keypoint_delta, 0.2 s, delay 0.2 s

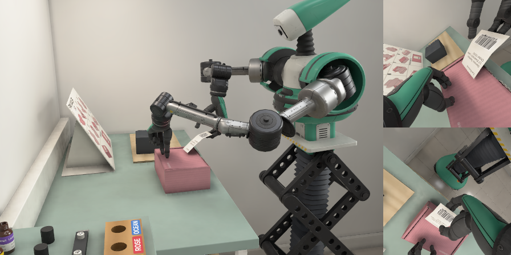R 38 361 1346, -68 70 -22, 68 71 16, 37, tips 15 22 124, 23 74 125, 6 73 125, -10 40 66, -22 39 60. L -95 422 1270, 5 100 1, 24 0 -97, 27, tips 15 -25 124, 24 -68 126, 6 -68 125, -10 -40 66, -21 -39 60. Base. Camera 1377, 0 25 97, 100 1 0

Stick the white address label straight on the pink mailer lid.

R486453573491491499509509503t500493500i500508500m500505500r500500499l500500500 L524498505503500497503500506t500501500i500499500m500497501r500500500l500500500 B500500500
